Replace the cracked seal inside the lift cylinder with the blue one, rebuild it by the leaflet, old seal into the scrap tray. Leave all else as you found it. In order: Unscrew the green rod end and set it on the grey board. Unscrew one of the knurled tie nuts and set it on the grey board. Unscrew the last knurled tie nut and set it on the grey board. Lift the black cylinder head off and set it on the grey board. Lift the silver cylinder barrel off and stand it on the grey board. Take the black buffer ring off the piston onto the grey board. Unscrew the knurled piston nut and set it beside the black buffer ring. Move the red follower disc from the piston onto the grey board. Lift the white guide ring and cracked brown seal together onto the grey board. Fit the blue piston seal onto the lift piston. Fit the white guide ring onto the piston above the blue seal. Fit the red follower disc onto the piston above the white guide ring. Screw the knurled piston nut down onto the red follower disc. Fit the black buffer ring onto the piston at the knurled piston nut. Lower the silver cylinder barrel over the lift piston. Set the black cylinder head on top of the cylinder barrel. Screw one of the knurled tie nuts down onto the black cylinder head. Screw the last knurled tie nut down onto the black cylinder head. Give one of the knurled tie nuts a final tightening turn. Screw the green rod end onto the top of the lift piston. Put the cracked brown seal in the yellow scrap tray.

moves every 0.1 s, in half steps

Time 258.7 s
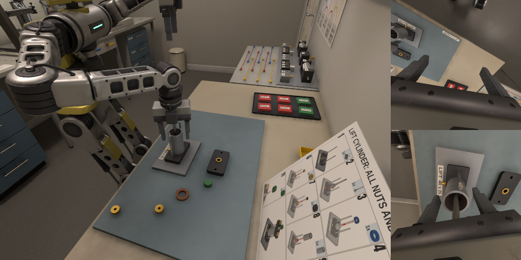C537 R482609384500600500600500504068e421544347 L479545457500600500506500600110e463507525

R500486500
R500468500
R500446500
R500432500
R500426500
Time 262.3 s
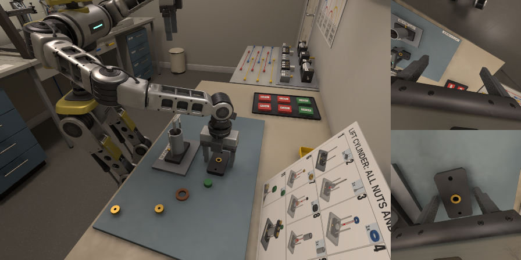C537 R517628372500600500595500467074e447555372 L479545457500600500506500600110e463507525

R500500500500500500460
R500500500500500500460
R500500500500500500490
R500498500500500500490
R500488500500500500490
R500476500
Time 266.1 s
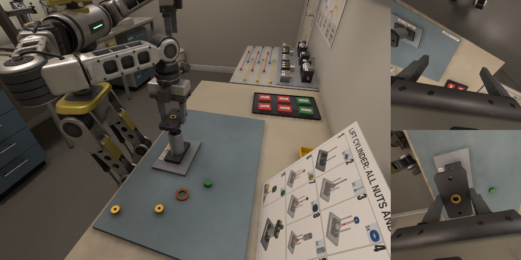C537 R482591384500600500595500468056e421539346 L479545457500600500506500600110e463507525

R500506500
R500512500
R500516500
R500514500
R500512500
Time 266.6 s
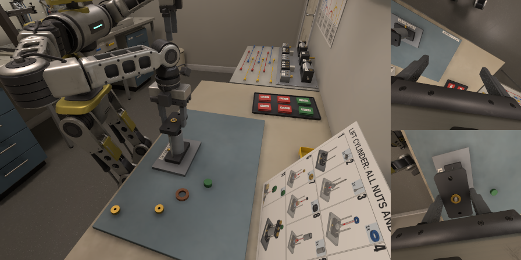C537 R482594384500600500595500468056e421540346 L479545457500600500506500600110e463507525

R500508500
R500504500
hold
hold
R500510502
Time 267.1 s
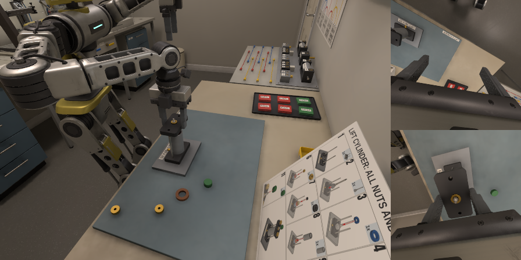C537 R482596384500600500595500468056e421540346 L479545457500600500506500600110e463507525

R500520502
R500520500
R500516500
R500514500
R500510500
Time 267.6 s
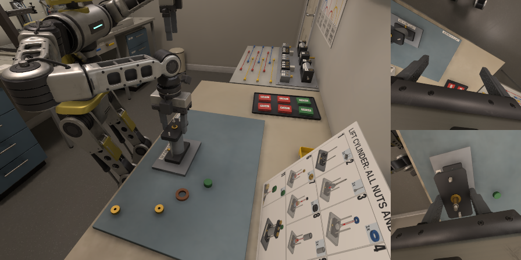C537 R482601384500600500595500468056e421542346 L479545457500600500506500600110e463507525

R500506500
hold
hold
R500502500500500500519
hold
hold
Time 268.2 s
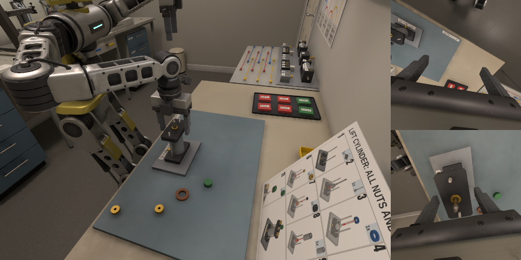C537 R482602384500600500595500468075e421542347 L479545457500600500506500600110e463507525

hold
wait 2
R500484500
R500468500
R500448500
R500434498
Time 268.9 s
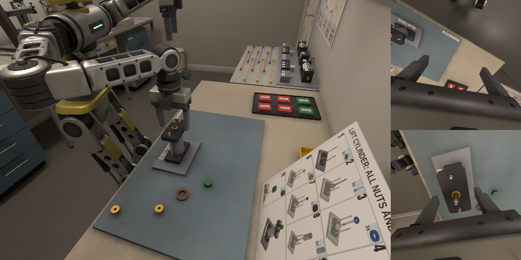C537 R482595384500600500595500468075e421540346 L479545457500600500506500600110e463507525

R498432489500496500500
R496444477500490500493
R491486450500478500500
R490526425500464500494
R486550412500460502500
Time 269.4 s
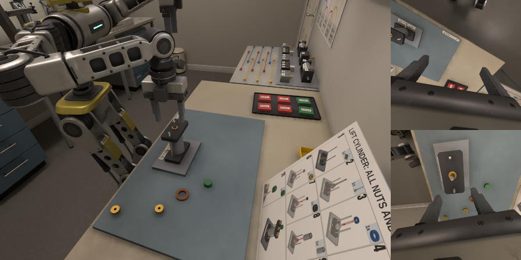C537 R481587374500600500599500484062e415538344 L479545457500600500506500600110e463507525

R486554410500460502494
R486554412500458500500
R486554410500458500494
R486554410500460500500
R486554412500460500494
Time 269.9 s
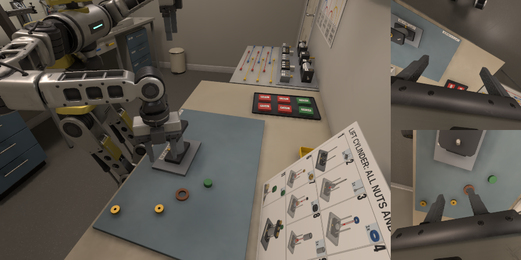C537 R477602350499600501598500521050e406540341 L479545457500600500506500600110e463507526

R486554412500458498500
R487554416498460498500
R490560435498470500500
R494564458500480500500e516508503
R497554481500490500500
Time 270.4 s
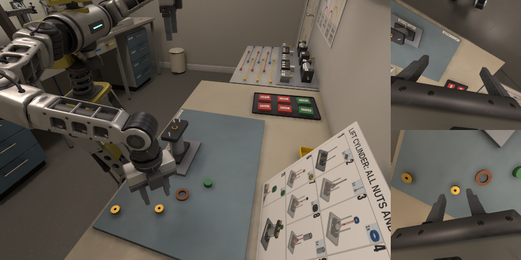C537 R473618331499600501587500549044e405543341 L479545457500600500506500600110e463507526

R501534494498496500497
R500518502498500500497
hold
R500500500
hold
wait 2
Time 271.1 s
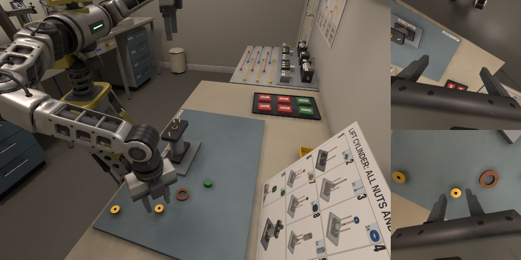C537 R473623330500600500587500550041e406544341 L479545457500600500506500600110e463507525

R500510498
R500522498
R500526500
R500522500
R500512500
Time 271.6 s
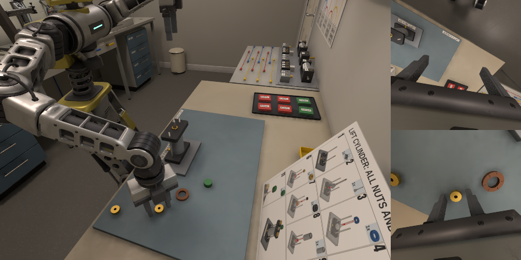C537 R473627330500600500587500550041e408545342 L479545457500600500506500600110e463507525

hold
hold
R500500500502498500460
hold
R500500500500500500500
hold
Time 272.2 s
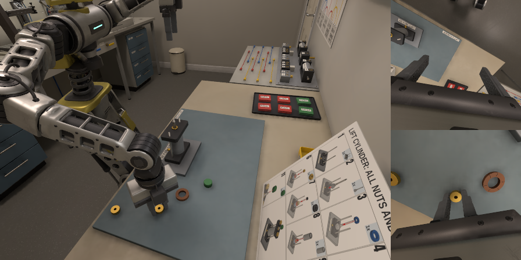C537 R473628330500600501586500551024e408545342 L479545457500600500506500600110e463507525

R500498500
R500488500
R500476500
R502464502
R502456509500498500500
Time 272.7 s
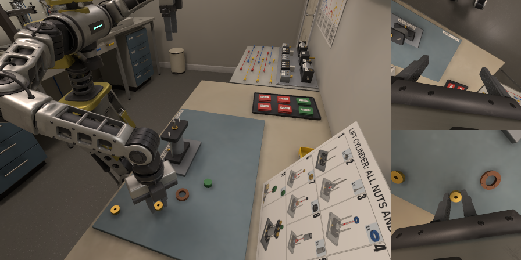C537 R474623330500600500586500551024e407544341 L479545457500600500506500600110e463507525

R503448519500490500500
R506442532500478500500
R508432546500470500500
R510424557500464500500
R513420563500460500500
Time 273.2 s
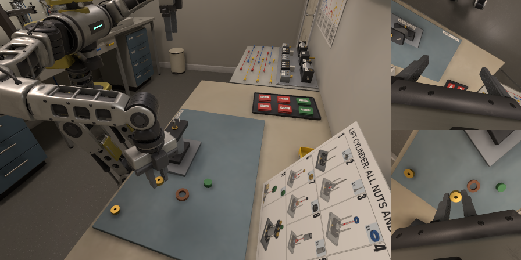C537 R475606340501600500574500568024e404540340 L479545457500600500506500600110e463507525

R513422563502460502500
R512426567502460502500
R513430572500460500500
R514438578500460500500
R515446584500458500500
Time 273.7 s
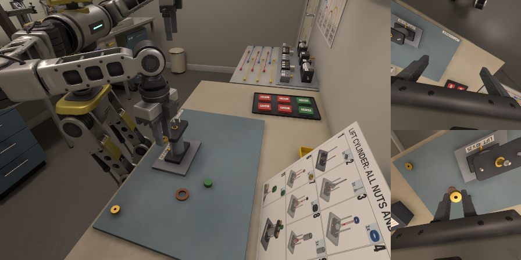C537 R478588356500600500547500588024e409537342 L479545457500600500506500600110e463507525

R518458591500456500500
R517470595502458500500e552490518
R518482599502460500500e555490522
R516494597500460500500
R515514584500466500500
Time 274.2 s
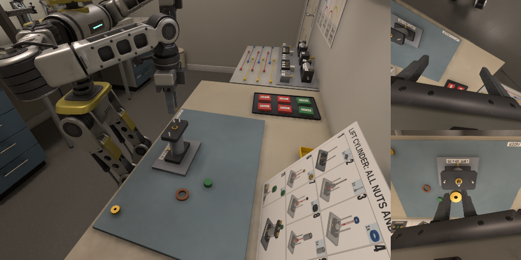C537 R484580384500600500506500600024e423536347 L479545457500600500506500600110e463506525

R512532567500474500500
R507542538502486500500
R501542514
R500538500
R500530498
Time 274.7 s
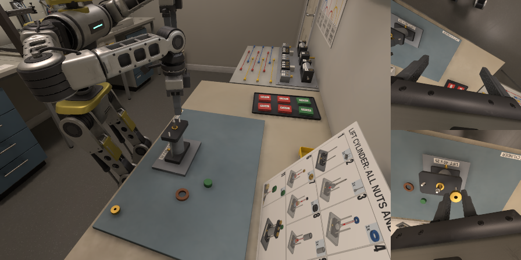C537 R485590393500600501494499600024e428539350 L479545457500600500506500600110e463506525

R500516500
hold
hold
hold
R500506500500488500500
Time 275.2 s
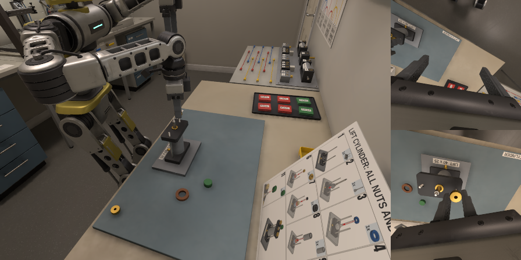C537 R485592393500600501493499600024e428540350 L479545457500600500506500600110e463506526

R502514500498478500500
R502516500498484500500
R500514500500494500500
hold
hold
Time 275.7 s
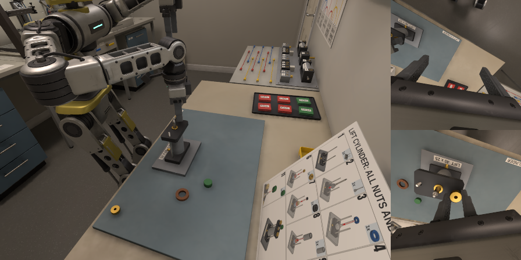C537 R485595393500600500483500599024e428541350 L479545457500600500506500600110e463506526

hold
R500504500
R500506500
R500508500
R500508500500506500500
R500506500500544500500
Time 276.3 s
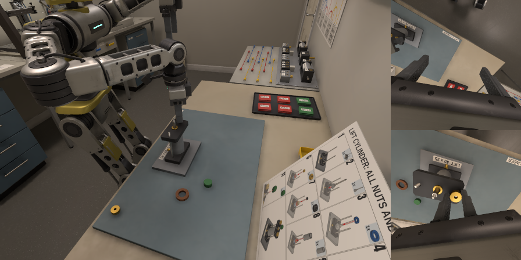C537 R485597393500600500485500599024e428542350 L479545457500600500506500600110e463506526

R500502500500584500500
R500502500500602500500e500498500
R500502500500606500500
R500502500500608500500
R500502500500606500500
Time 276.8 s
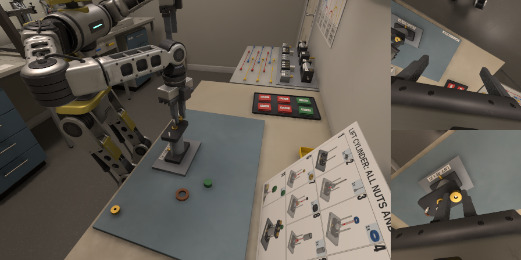C537 R485597393500600500567500574024e428542350 L479545457500600500506500600110e463506526

R500502500500606500500
R500502500500606500500
R500502500500608500500e500500500
R500502500500608500500
R500502500500606500500
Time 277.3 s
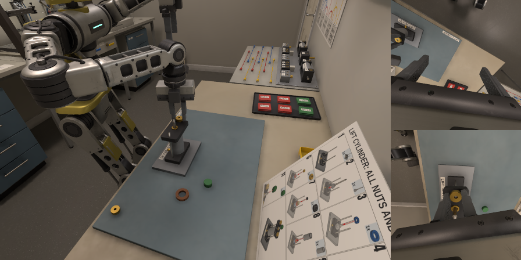C537 R485597393500600500599500485024e427543350 L479545457500600500506500600110e463506526

R500502500500606500500
R500502500500606500500
R500502500500608500500e502496500
R502502500500608500500
R502502500500606500500
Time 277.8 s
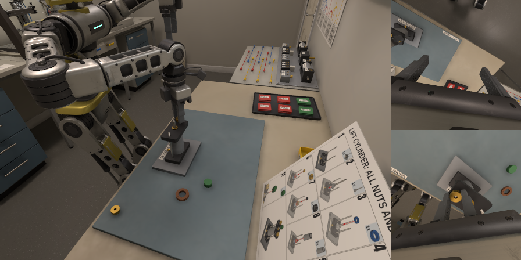C537 R485597393500600500542500409024e428543350 L479545457500600500506500600110e463507525

R502502500500606500500
R500502500500606500500
R500502500500608500500
R500502500502608500500
R502502500502606500500
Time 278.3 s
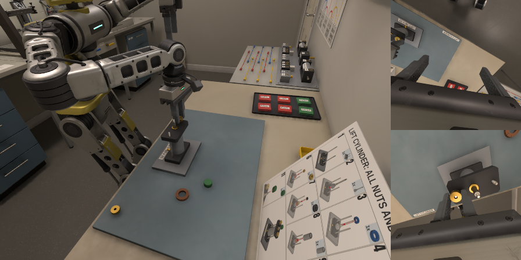C537 R485597393500600500456500410024e428544350 L479545457500600500506500600110e463507525

R502502500500606500500e500498500
R502502500500608500500
R500502500500600500500
R500502498500562500500
R500502498500524500500
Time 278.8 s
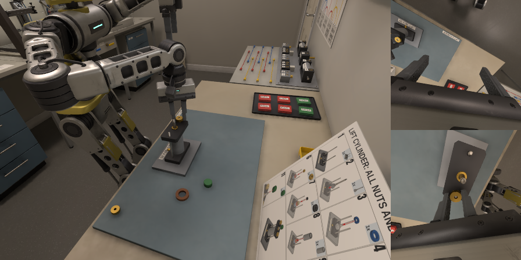C537 R485597393500600500401500483024e428544350 L479545457500600500506500600110e463507526

hold
hold
R500502500500498500512
hold
hold
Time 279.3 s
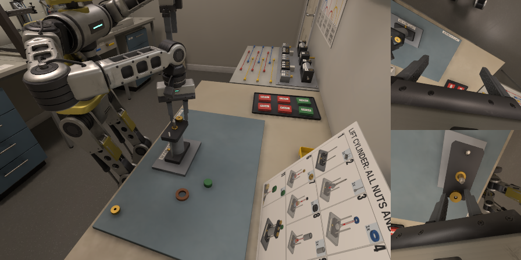C537 R485597393500600500401500485036e428544350 L479545457500600500506500600110e463507526

hold
R502500500500492500500
R502500500500456500500
R500500500500418500500
R500498500500398500500
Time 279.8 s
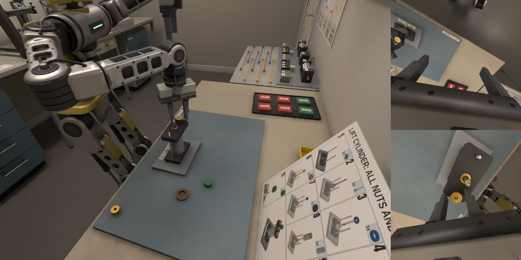C537 R486597393500600500407500464036e428544351 L479545457500600500506500600110e463507526

R500498500500394500500
R500500500500394500500
R500500500500394500500e498492498
R500500500500394500500
R500500500500394500500
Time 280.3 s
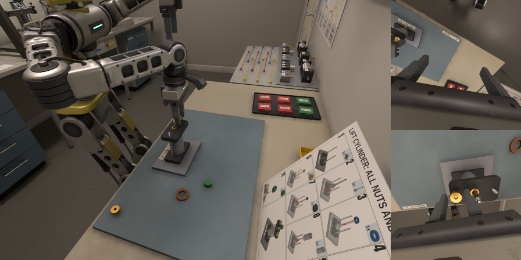C537 R486597393500600500477500403036e428543350 L479545457500600500506500600110e463507526

R500500500500394500500
R500500500500394500500
R500500500502394500500
R500500500502394500500
R500500500500394500500
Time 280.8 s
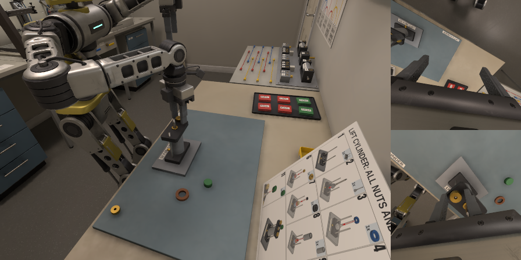C537 R486597393500600500568500427036e428543350 L479545457500600500506500600110e463507525

R500500500500394500500e498492498
R500498500500394500500
R500498498500394500500
R500500500500394500500
R500500500500394500500
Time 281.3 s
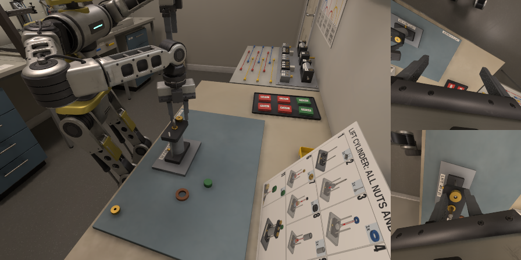C537 R486597393500600500599500516036e428542350 L479545457500600500506500600110e463507525

R500500500500394500500
R500500500500394500500
R500500500500394500500
R500500500500394500500e498490498
R500500500500394500500
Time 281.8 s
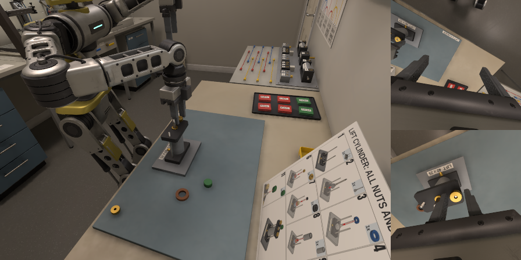C537 R486597393500600500533500594036e428542350 L479545457500600500506500600110e463507525

R500500500500400500500
R500500500500434500500
R500500500500472500500
hold
hold
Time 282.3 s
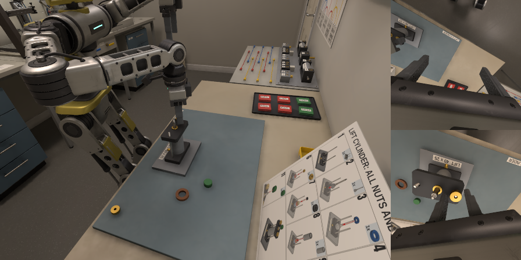C537 R486597393500600500483500599036e428541350 L479545457500600500506500600110e463507525

R500500500500500500464
hold
hold
hold
R500500500500508500500
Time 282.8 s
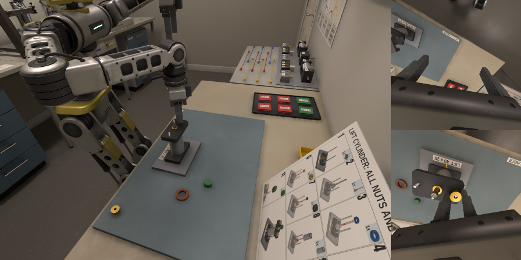C537 R486597393500600500483500599023e428541350 L479545457500600500506500600110e463507525

R500500500500544500500
R500500500500584500500
R500500500500602500500
R500500500500606500500
R500500500500606500500
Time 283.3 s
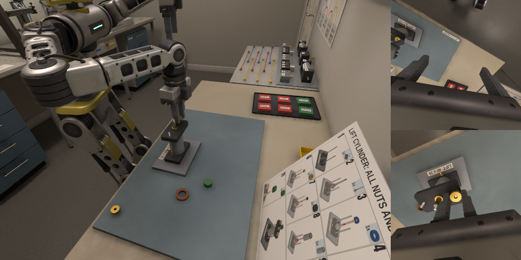C537 R486597393500600500551500586023e428542350 L479545457500600500506500600110e463507525

R500500500500606500500
R500500500500608500500e500498500
R500500500500608500500
R500500500502606500500
R500500500502606500500
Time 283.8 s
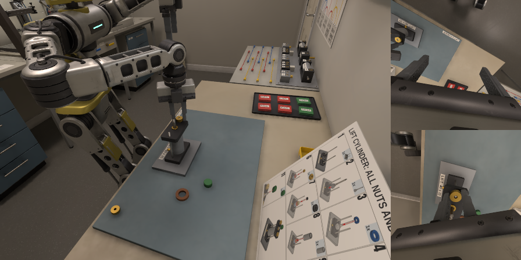C537 R485597393500600500600500505023e428542350 L479545457500600500506500600110e463507525

R500500500500608500500
R500500500500608500500e500498500
R502500500500606500500
R502500500500606500500
R502500500500608500500
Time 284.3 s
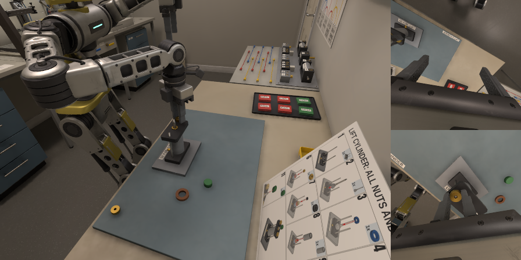C537 R485597393500600500559500419023e427543350 L479545457500600500506500600110e463506526

R502500500500608500500
R502500500500606500500
R502500500500606500500e502496500
R502500500500606500500
R502500498500608500500
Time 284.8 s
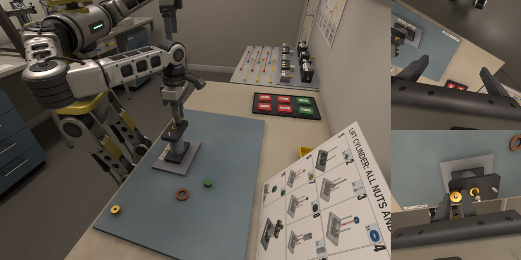C537 R485597393500600500466500406023e428543350 L479545457500600500506500600110e463507525

R502500498500608500500
R502500498500606500500
R502500498500606500500
R502500498500600500500
R502500498500564500500
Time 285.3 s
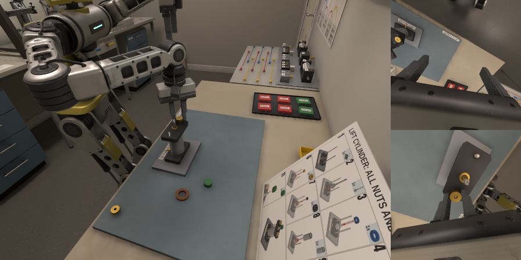C537 R485597393500600500403500475023e428545350 L479545457500600500506500600110e463507525

R500500498500524500500
hold
hold
R500500498500500500512
hold
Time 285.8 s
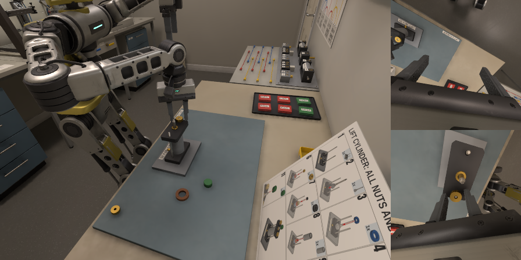C537 R485597393500600500401500486035e428545350 L479545457500600500506500600110e463507525

hold
hold
R500500500500492500500
R500500500500456500500
R500500500500418500500e502492500
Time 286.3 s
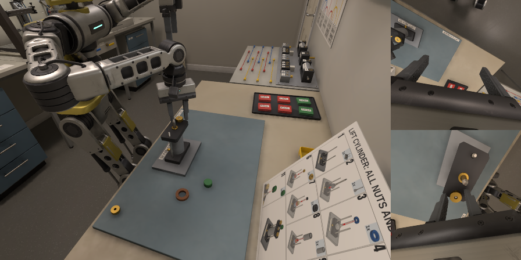C537 R485597393500600500406500465035e427545350 L479545457500600500506500600110e463507525

R500500500500398500500
R500500500500394500500
R500500500500394500500
R500500500500394500500
R500500500500394500500
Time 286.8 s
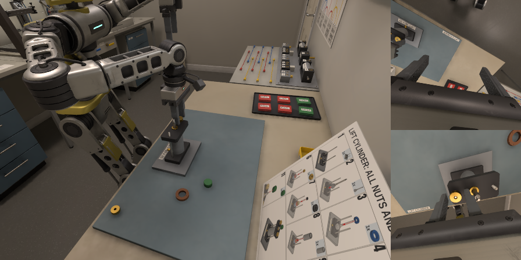C537 R485597393500600500477500403035e428544350 L479545457500600500506500600110e463507525

R500500500500394500500
R500500500500394500500e502490500
R500500500500394500500
R500500500500394498500
R500500500502394500500
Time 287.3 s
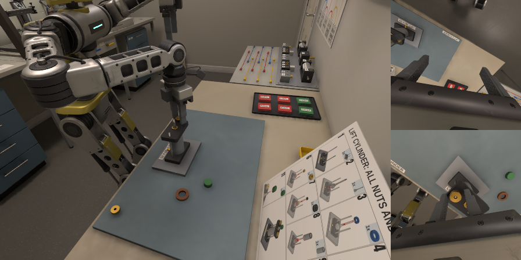C537 R485597393500600500568500427035e428542350 L479545457500600500506500600110e463507525

R500500500500394500500
R500500502500394500500
R500500500500394500500
R500500500500394500500
R500500500500394500500
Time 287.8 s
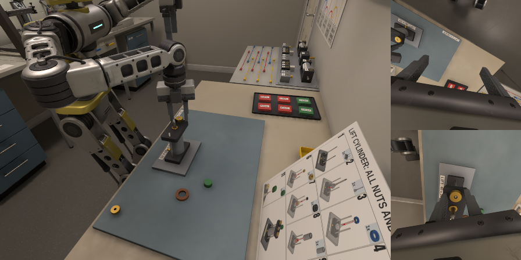C537 R485597393500600500599500515035e428543350 L479545457500600500506500600110e463507525

R500500500500394500500
R500500500500394500500e502490500
R500500500500394500500
R500500500500394500500
R500500500500394500500
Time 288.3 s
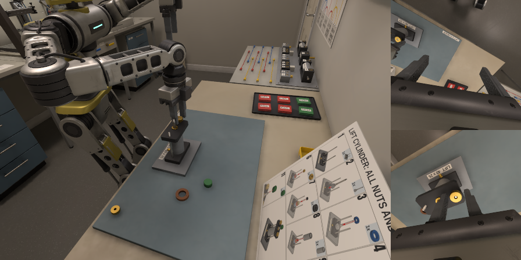C537 R485597393500600500542500591035e428541350 L479545457500600500506500600110e463507525

R500500500500394500500
R500500500500400500500
R500500500500434500500
R500500498500472500500
R500500498500492500500
